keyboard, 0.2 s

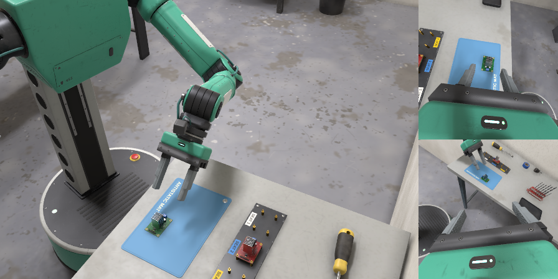R -469 561 611, 77 63 -12, 16 -36 -92, 110. L -115 725 633, -38 69 -61, -85 0 53, 59. Camera 1623, -2 67 74, 100 3 0

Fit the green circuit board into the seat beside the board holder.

-
